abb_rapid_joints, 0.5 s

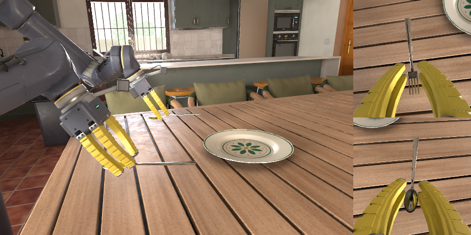R joints 30 37 -55 123 164 107 26, 534 -186 67, 54 1 -84, 3 -100 0, 26. L joints 35 31 -54 111 57 -114 -76, 594 190 67, 50 10 -86, 20 -98 0, 26. Camera 635 -626 283, 1 96 -27, 100 -2 -4
T_ROB_R: MoveAbsJ [29.8,37.3,-55.0,122.5,164.2,107.3,25.7], vmax, fine, tool0;
T_ROB_R: g_MoveTo 26.2;
T_ROB_L: MoveAbsJ [35.3,31.1,-53.9,111.4,56.6,-114.5,-75.7], vmax, fine, tool0;
T_ROB_L: g_MoveTo 26.2;

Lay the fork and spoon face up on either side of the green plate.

T_ROB_R: MoveAbsJ [29.4,36.4,-53.3,121.4,164.1,107.1,24.0], vmax, fine, tool0;
T_ROB_R: g_MoveTo 18.8;
T_ROB_L: MoveAbsJ [35.7,30.8,-53.9,110.8,56.4,-114.1,-76.1], vmax, fine, tool0;
T_ROB_L: g_MoveTo 18.9;
